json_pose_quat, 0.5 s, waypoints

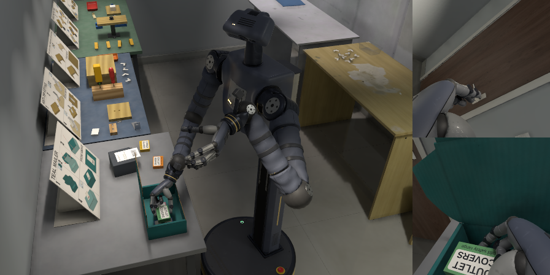R 500 66 74, 16 71 -69, 98 -22 0, 30, tips 15 16 125, 16 77 126, 6 45 62, -10 43 56, -22 41 51. L 502 347 616, 93 -35 -9, -32 -92 22, 96, tips 15 12 123, 21 -106 124, 4 -106 125, -13 -107 122, -28 -104 102. Base. Camera 889 1215 1327, -37 -72 -59, -89 47 -1
{"right": {"position": [0.500, 0.066, 0.074], "rotation": [0.249, -0.717, -0.573, -0.309], "gripper": 0.030, "thumb": [0.015, 0.016, 0.125], "index": [0.016, 0.077, 0.126], "middle": [0.006, 0.045, 0.062], "ring": [-0.010, 0.043, 0.056], "little": [-0.022, 0.041, 0.051]}, "left": {"position": [0.502, 0.347, 0.616], "rotation": [0.192, 0.736, -0.050, 0.648], "gripper": 0.096, "thumb": [0.015, 0.012, 0.123], "index": [0.021, -0.106, 0.124], "middle": [0.004, -0.106, 0.125], "ring": [-0.013, -0.107, 0.122], "little": [-0.028, -0.104, 0.102]}, "base": [0.000, 0.000, 0.000]}

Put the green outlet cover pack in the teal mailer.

{"right": {"position": [0.501, 0.071, 0.036], "rotation": [0.239, -0.718, -0.580, -0.300], "gripper": 0.015, "thumb": [0.017, 0.026, 0.124], "index": [0.016, 0.068, 0.125], "little": [-0.021, 0.041, 0.051]}}
